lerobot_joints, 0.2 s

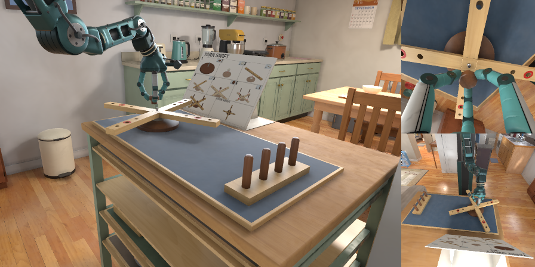R joints -25 25 78 -14 -65 -158, 550 194 118, 0 0 -100, -100 -8 0, 30, tips 0 -23 151, 20 12 151, -20 11 152. Torso joints 823. Base. Camera 59 -661 332, 61 72 -34, 77 -63 4
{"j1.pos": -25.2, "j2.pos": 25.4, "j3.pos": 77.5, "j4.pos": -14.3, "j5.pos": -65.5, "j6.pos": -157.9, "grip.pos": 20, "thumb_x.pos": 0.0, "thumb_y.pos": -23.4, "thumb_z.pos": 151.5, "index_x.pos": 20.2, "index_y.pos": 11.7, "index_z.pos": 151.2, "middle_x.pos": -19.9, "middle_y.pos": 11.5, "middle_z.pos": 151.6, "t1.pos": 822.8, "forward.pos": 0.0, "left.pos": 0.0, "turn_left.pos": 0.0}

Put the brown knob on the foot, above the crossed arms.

{"j1.pos": -24.1, "j2.pos": 25.3, "j3.pos": 77.0, "j4.pos": -13.7, "j5.pos": -64.5, "j6.pos": -158.8, "grip.pos": 10, "thumb_x.pos": 0.0, "thumb_y.pos": -11.5, "thumb_z.pos": 146.5, "index_x.pos": 12.1, "index_y.pos": 2.6, "index_z.pos": 146.3, "middle_x.pos": -10.9, "middle_y.pos": 0.5, "middle_z.pos": 146.6, "t1.pos": 822.8, "forward.pos": -0.1, "left.pos": 0.0, "turn_left.pos": 0.0}
